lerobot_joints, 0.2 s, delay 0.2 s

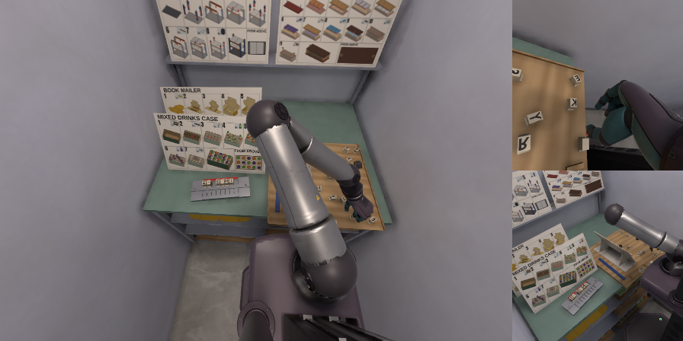R joints -28 63 -60 127 -141 -26 -115, 294 -226 114, -2 3 -100, -49 -87 -2, 18, tips 15 24 124, 15 71 125, 6 43 74, -10 41 66, -21 39 59. Torso joints 821. Base. Head 3 57. Camera 12 158 842, 54 3 -84, 5 -100 0
{"j1.pos": -27.8, "j2.pos": 63.4, "j3.pos": -59.9, "j4.pos": 126.9, "j5.pos": -141.1, "j6.pos": -26.4, "j7.pos": -114.8, "grip.pos": 19, "thumb_x.pos": 14.7, "thumb_y.pos": 23.8, "thumb_z.pos": 123.8, "index_x.pos": 15.3, "index_y.pos": 70.6, "index_z.pos": 125.0, "middle_x.pos": 6.2, "middle_y.pos": 43.0, "middle_z.pos": 74.2, "ring_x.pos": -9.7, "ring_y.pos": 40.7, "ring_z.pos": 65.7, "little_x.pos": -21.1, "little_y.pos": 39.5, "little_z.pos": 59.1, "t1.pos": 820.5, "forward.pos": 0.0, "left.pos": 0.0, "turn_left.pos": 0.0, "pan.pos": 2.8, "tilt.pos": 57.3}

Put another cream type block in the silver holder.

{"j1.pos": -3.8, "j2.pos": 52.9, "j3.pos": -40.0, "j4.pos": 129.8, "j5.pos": -146.2, "j6.pos": 8.1, "j7.pos": -140.7, "grip.pos": 19, "thumb_x.pos": 14.8, "thumb_y.pos": 23.6, "thumb_z.pos": 123.9, "index_x.pos": 15.3, "index_y.pos": 70.2, "index_z.pos": 125.0, "middle_x.pos": 6.1, "middle_y.pos": 43.2, "middle_z.pos": 74.5, "ring_x.pos": -9.7, "ring_y.pos": 40.7, "ring_z.pos": 65.6, "little_x.pos": -20.8, "little_y.pos": 39.5, "little_z.pos": 59.1, "t1.pos": 820.4, "forward.pos": -0.1, "left.pos": 0.2, "turn_left.pos": 0.0, "pan.pos": 2.7, "tilt.pos": 57.3}
